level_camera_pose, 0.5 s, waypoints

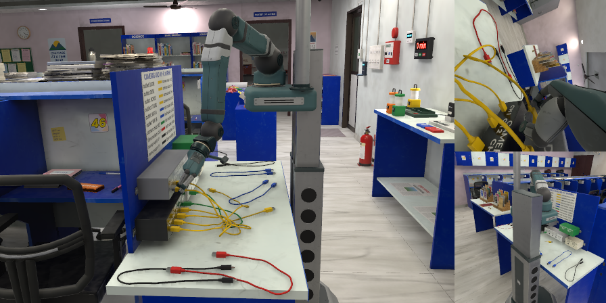R -158 402 1092, -51 85 -10, -6 -15 -99, 1, tips 20 37 105, 18 61 108, 6 46 62. Base. Camera 546, -1 24 97, 100 3 0
R461601523449585490494485401001t500500500i500500500m500500500 B500500500

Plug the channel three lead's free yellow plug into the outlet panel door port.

R459600523449585490493485401000t501511495i502488494m500499501
